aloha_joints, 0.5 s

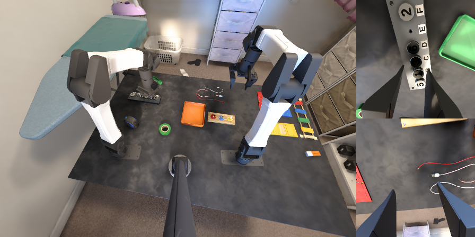R joints 0 25 73 82 90 2, 399 -296 867, 1 1 -100, 3 100 1, 75. L joints 21 16 100 65 92 -98, 397 223 806, 1 3 -100, 88 -48 -1, 41. Camera -94 3 1368, 50 3 -87, 5 -100 0
[0.369, 0.272, 1.741, 1.136, 1.604, -1.706, 0.55, 0.002, 0.429, 1.276, 1.426, 1.564, 0.036, 1.00]

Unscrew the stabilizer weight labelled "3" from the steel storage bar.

[0.368, 0.233, 1.830, 1.084, 1.604, -1.991, 0.55, 0.002, 0.429, 1.276, 1.426, 1.564, 0.036, 1.00]
